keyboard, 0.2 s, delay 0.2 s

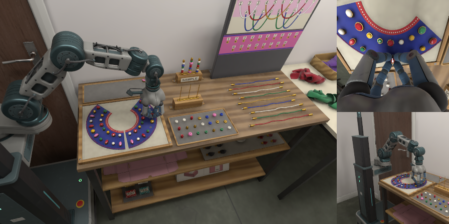R -24 734 652, 0 100 0, 60 0 80, 14, tips 0 -17 157, 16 0 157, 0 16 158, -17 0 157. Base. Camera 787, 5 74 67, 100 -7 0

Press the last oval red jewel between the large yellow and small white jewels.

> f1 x3 index 0 -1 0 ring 0 -1 0
